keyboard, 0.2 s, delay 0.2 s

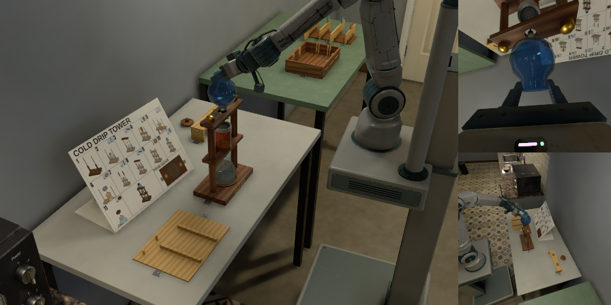R -33 735 1506, -57 60 56, -70 0 -71, 53. Base. Camera 1167, -1 56 83, 100 1 0

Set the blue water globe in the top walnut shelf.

> f5 s1 x6
